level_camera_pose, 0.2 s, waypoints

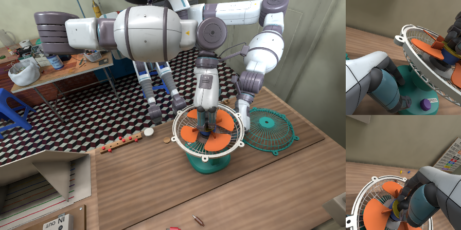R 59 438 365, 1 100 -1, -32 -1 -95, 19, tips 14 36 152, 34 72 154, 8 79 155. L 112 595 413, -78 60 -19, -34 -14 93, 19, tips 21 -30 153, 22 -85 155, 9 -54 93. Base. Camera 1454, -10 73 67, 99 13 0
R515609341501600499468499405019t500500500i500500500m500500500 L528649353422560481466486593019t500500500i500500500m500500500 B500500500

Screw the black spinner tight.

R515610341501600500467500405004t505509498i498497499m500494498 L528651353422560483466483592028i494482501m499500499
